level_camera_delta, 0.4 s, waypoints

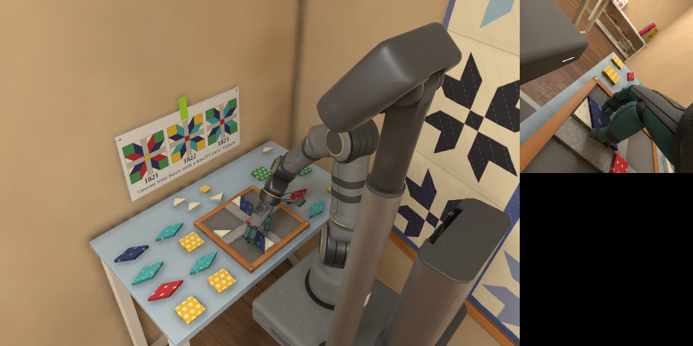R 9 840 749, 0 100 0, -73 0 -69, 35, tips 13 15 105, 17 62 106, 3 63 105. Base. Camera 1691, 1 63 78, 100 -1 0

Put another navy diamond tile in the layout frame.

R501504500500500500486t500502500i500498500m500499500 B500500500
